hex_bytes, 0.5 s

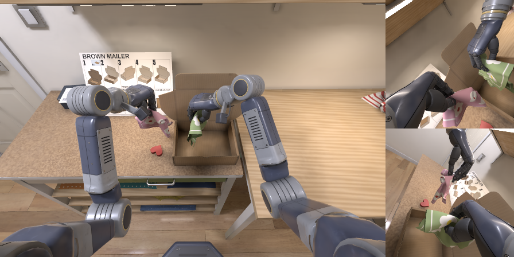R 17 489 428, -9 99 8, -90 -12 42, 0, tips 17 43 122, 21 58 125, 4 57 124, -13 53 121, -27 55 109. L -142 437 429, 10 97 22, -41 24 -88, 0, tips 15 -38 126, 22 -52 126, 3 -52 127, -12 -45 121, -27 -49 109. Base. Head 0 51. Camera 1479, 0 78 63, 100 0 0

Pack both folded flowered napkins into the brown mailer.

8A8991BBD8808DC2B2FEF80480C7F88008008008008008008008008008008008007FB802800800800800FFF800800800800800800800800800800800800800800800800800800800800
